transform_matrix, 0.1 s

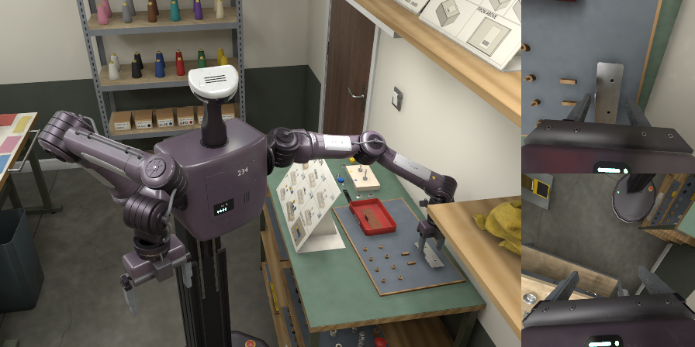R 395 -347 497, 0 0 -100, 0 100 0, 110. L 378 686 47, 0 0 -100, 42 91 0, 62. Base. Camera 1069 -586 1238, -67 50 -55, 60 80 -1
right matrix: -1.000 0.001 -0.001 0.395 0.001 1.000 0.000 -0.347 0.001 0.000 -1.000 0.497; gripper: 0.110
left matrix: -0.909 0.418 -0.001 0.378 0.418 0.909 -0.004 0.686 0.000 -0.004 -1.000 0.047; gripper: 0.062
base: 0.000 0.000 0.000

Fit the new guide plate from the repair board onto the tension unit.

right matrix: -1.000 0.000 -0.001 0.396 0.000 1.000 0.000 -0.347 0.001 0.000 -1.000 0.497
left matrix: -0.908 0.418 0.000 0.379 0.418 0.908 -0.003 0.686 -0.001 -0.003 -1.000 0.029
